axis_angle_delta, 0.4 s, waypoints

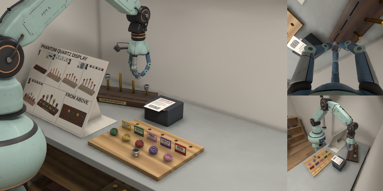R 593 -29 155, 0 -1 -100, 94 34 -1, 21, tips 0 -18 145, 19 9 147, -14 9 146. Base. Camera -584 -999 683, 72 58 -38, 63 -78 1

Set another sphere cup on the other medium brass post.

position: 5.1 6.7 -0.3; rotation: 0.63 -0.78 -0.01 0.4; gripper: 0.5; thumb: 0.1 0.9 -0.4; index: -2.0 -1.0 -1.1; middle: 1.3 -0.4 -0.6
base: -0.1 0.0 0.0
